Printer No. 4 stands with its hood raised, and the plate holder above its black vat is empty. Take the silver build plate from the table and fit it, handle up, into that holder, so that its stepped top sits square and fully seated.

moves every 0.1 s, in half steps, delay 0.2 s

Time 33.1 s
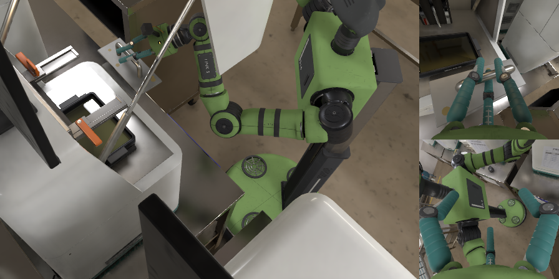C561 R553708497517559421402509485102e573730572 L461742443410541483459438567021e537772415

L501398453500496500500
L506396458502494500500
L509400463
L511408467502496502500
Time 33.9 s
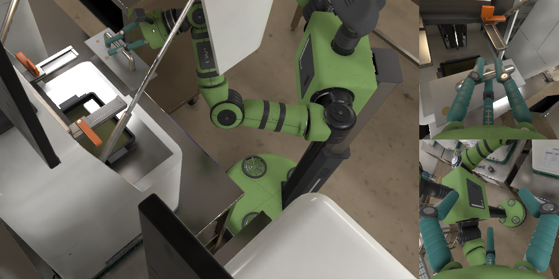C561 R553708497517559421402509485102e573730572 L460712426411541480456438565021e534748410

hold
hold
hold
hold
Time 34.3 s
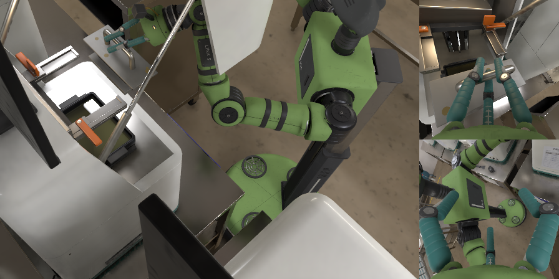C561 R553708497517559421402509485102e573730572 L460709425411541480456438565021e534745409

hold
L508494502
L508494502
L508494502
hold
L506494501
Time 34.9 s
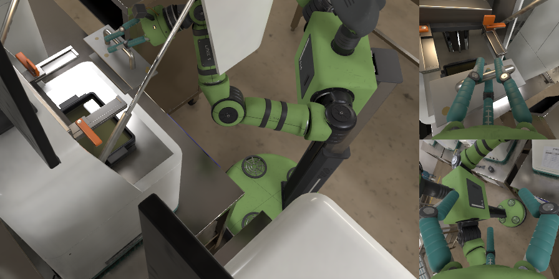C561 R553708497517559421402509485102e573730572 L461709425411541480456438565021e534745409

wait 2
L496494491
L487494481
L474494466
L465496458
